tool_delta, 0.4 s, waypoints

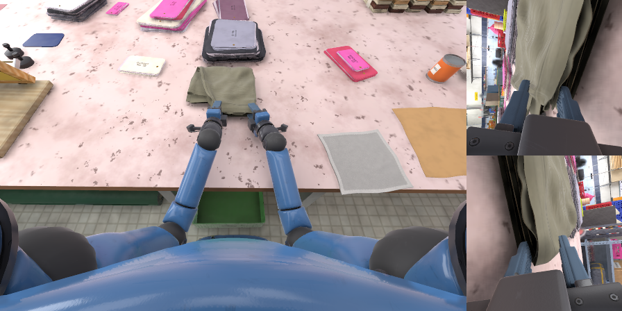R 77 604 562, -28 29 92, -1 -95 30, 40. L -62 592 562, 8 34 94, 1 94 -34, 40. Base. Head 0 60. Camera 650, 0 87 50, 100 0 0

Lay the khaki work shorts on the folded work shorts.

R501509498 L500492498 B500500500
